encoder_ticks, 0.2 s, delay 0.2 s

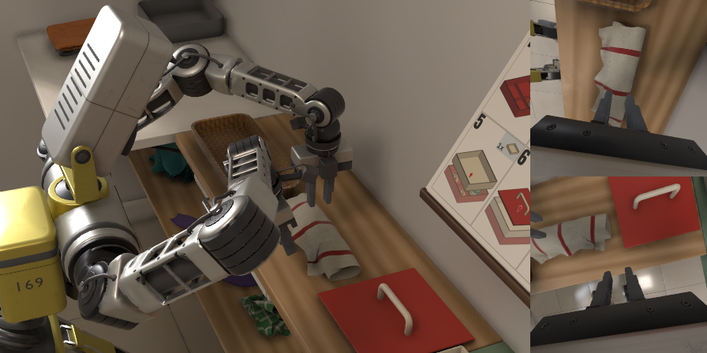R joints 145 37 -119 124 -69 71 -103, 377 -124 130, 34 0 -94, 0 -100 0, 24. L joints 117 7 -110 65 -60 88 -39, 507 21 101, 1 2 -100, 100 -4 1, 24. Torso joints 231. Base. Camera -79 -1199 1045, 30 78 -55, 94 -35 1
3700,2466,698,3462,1258,2852,871,24,3380,2124,793,2793,1368,3045,1604,24,231,0,0,2048

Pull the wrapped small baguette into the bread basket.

3699,2466,698,3462,1257,2851,871,24,3373,2116,794,2770,1377,3049,1623,24,231,0,0,2048
